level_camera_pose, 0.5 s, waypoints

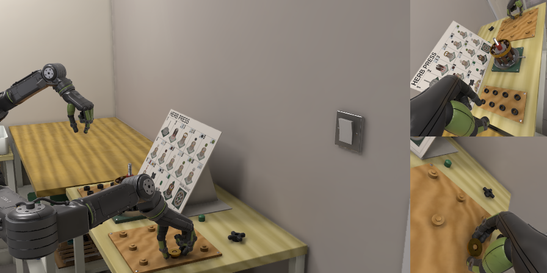R -74 598 1157, 0 100 0, 86 0 51, 32, tips 15 22 124, 24 67 126, 7 70 125, -10 40 66, -21 39 60. L -437 399 1686, 0 100 0, -95 0 32, 12, tips 15 -28 124, 15 -66 126, 7 -43 74, -10 -40 66, -21 -39 60. Base. Camera 614, 0 24 97, 100 0 0
R482649539500600500586500551032t500500500i500500500m500500500r500500500l500500500 L391600672500600500405500532012t500500500i500500500m500500500r500500500l500500500 B500500500

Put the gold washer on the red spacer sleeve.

R482649539500600500586500551025t500501499i500498500m500490500l501500499 L391600672500600500405500532011
